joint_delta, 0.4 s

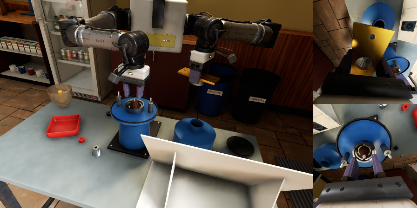R joints 88 19 -85 79 87 -94 -103, 592 -57 229, 0 0 -100, -28 -96 0, 36. L joints 94 41 -87 105 95 -95 -61, 510 179 275, 0 0 -100, 82 -58 0, 58. Torso joints 252. Camera 1156 25 552, -84 0 -54, -4 100 6

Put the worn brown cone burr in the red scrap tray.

R476498492499480521500477 L501500501499501499500489
